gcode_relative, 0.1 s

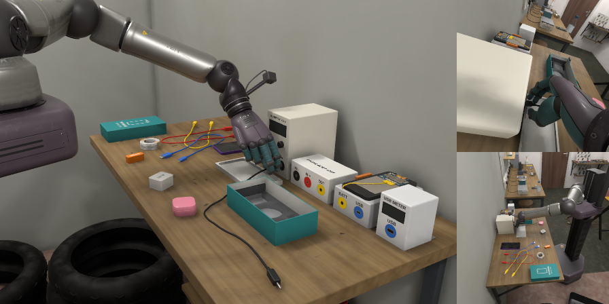R 577 -124 37, 28 -16 -95, -49 -87 0, 16, tips 9 31 122, 24 62 125, 5 62 125, -10 42 57, -22 41 51. Base. Camera -146 -692 408, 67 65 -35, 70 -72 0

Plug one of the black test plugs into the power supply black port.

G91 G1 X-4.1 Y2.0 Z-0.8 A-0.2 B-0.1 C-2.8 S16.7
M100 (middle) 1.0 0.6 0.5
M100 (ring) 0.0 -0.5 1.9
M100 (little) 0.5 -0.1 1.6
M100 (base) -0.3 0.0 0.0
